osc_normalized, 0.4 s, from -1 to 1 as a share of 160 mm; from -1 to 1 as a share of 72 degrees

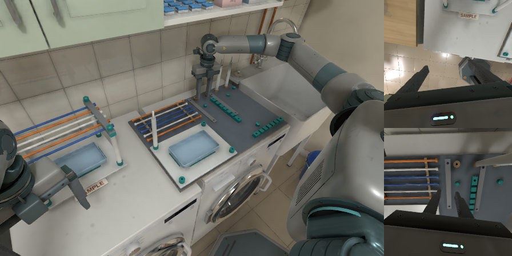R 658 -354 116, 0 1 -100, -46 -89 -1, 44. L 532 434 265, 0 0 -100, 0 -100 0, 128. Base. Camera 232 421 736, 37 -61 -70, -81 -58 7

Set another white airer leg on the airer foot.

[-0.039, -0.512, -0.032, -0.007, -0.001, 0.098, 0.31, 0.000, -0.003, 0.001, 0.000, 0.000, 0.000, -1.00, 0.000, 0.000, 0.000]
